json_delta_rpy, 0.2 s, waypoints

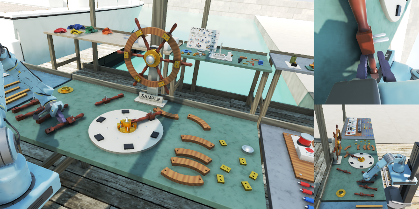R 447 108 18, -25 -75 -61, -19 -58 79, 24. Base. Camera -250 -608 651, 84 26 -48, 34 -94 8

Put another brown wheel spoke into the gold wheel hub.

{"arm": {"position": {"x": 1.0, "y": 4.4, "z": 2.0}, "rotation": {"roll": 0.0, "pitch": 0.0, "yaw": 0.1}}, "base": {"forward": 0.0, "left": 0.1, "turn_left": 0.0}}
